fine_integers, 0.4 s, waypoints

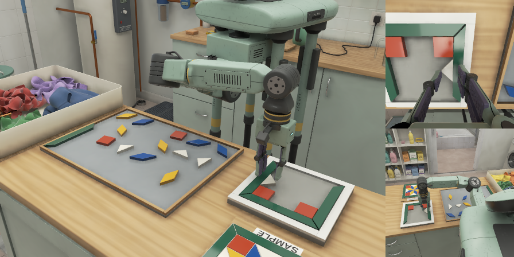R 502 409 58, 0 0 -100, 17 -99 0, 36. Base. Camera 1187 822 576, -62 -64 -46, -72 69 1
50179,40925,5830,31297,2635,2,3575,0,0,0

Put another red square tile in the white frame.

49958,25528,7396,31092,4107,-10,5375,-3,-3,-1
